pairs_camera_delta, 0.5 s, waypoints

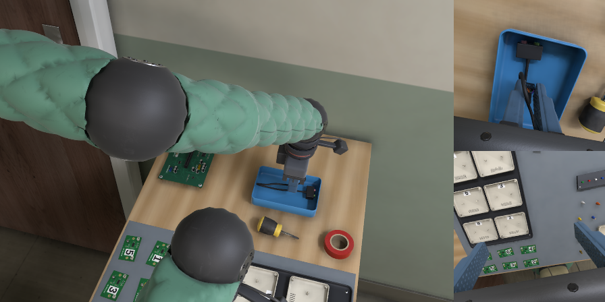R -18 241 692, -1 65 76, -23 73 -64, 110. L 153 76 1150, -1 66 75, -26 73 -64, 12. Camera 957, 1 -65 -76

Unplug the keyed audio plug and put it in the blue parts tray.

R: position x=+0 y=+0 z=+0 | L: position x=-5 y=+5 z=+11 rotation rx=+0.1 ry=+0.0 rz=+0.0 grip=-12
